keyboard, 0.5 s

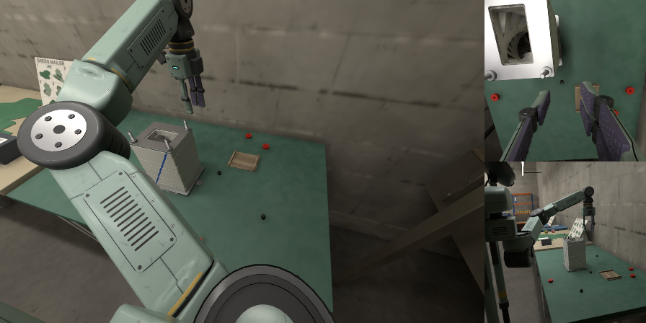R -155 270 522, 0 100 0, 36 0 93, 41. Base. Camera 570, 0 71 70, 100 0 0

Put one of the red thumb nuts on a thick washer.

> d99 f76 w47 q2
